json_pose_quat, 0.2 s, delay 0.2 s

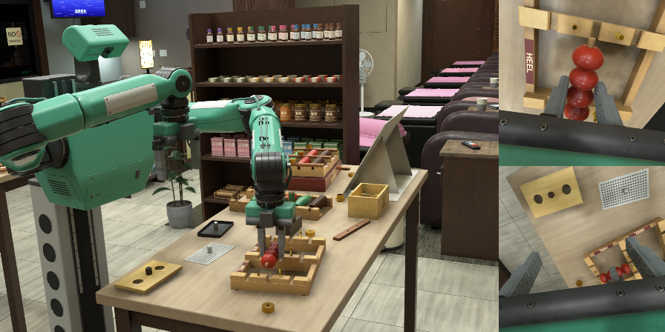R 489 -111 271, 0 0 -100, 0 100 0, 110. L 699 -37 73, 0 -1 -100, 94 34 0, 33. Base. Camera 1425 -1106 608, -57 78 -24, 81 58 -5
{"right": {"position": [0.489, -0.111, 0.271], "rotation": [0.001, 0.000, -1.000, 0.000], "gripper": 0.110}, "left": {"position": [0.699, -0.037, 0.073], "rotation": [0.004, 0.574, 0.819, -0.002], "gripper": 0.033}, "base": [0.000, 0.000, 0.000]}

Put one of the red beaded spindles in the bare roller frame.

{"right": {"position": [0.489, -0.110, 0.271], "rotation": [0.001, 0.000, -1.000, 0.001]}, "left": {"position": [0.704, -0.032, 0.055], "rotation": [-0.002, 0.574, 0.819, 0.002], "gripper": 0.000}}
